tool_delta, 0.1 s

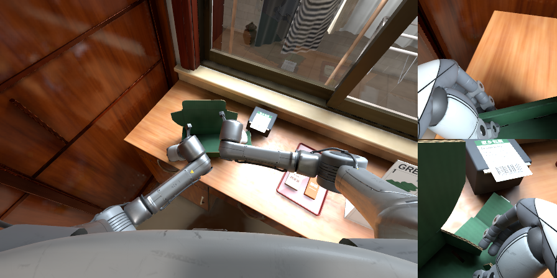R 98 766 464, -38 90 21, 90 31 30, 29, tips 15 29 134, 25 73 135, 7 74 135, -11 69 131. L -126 779 417, 22 86 46, 95 -30 10, 6, tips 17 -41 133, 24 -60 134, 6 -66 135, -11 -65 131. Base. Head 2 58. Camera 815, 0 85 53, 100 0 0

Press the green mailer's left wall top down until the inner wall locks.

R485492498500504507503t500498500i500502500m500502500r500506500 L500500501500500500494t493480492i498511495m500501500r500503499 B500500500
